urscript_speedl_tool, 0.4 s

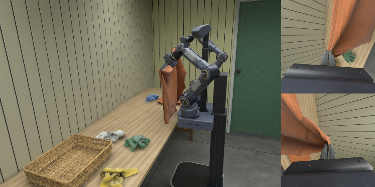R 341 134 2017, -78 53 34, -49 -85 21, 4. L 155 261 1596, -69 66 30, 61 75 -27, 2. Base. Camera 1612, -1 28 96, 100 5 0

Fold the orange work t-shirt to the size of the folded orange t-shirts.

speedl(in_tool([0.001, -0.061, 0.189, 0.10, -0.01, 0.01]), a=5) # right
rq_move(252) # right
speedl(in_tool([0.000, 0.031, 0.196, -0.04, -0.01, 0.01]), a=5) # left
rq_move(255) # left
set_base([0.000, 0.000, 0.000])
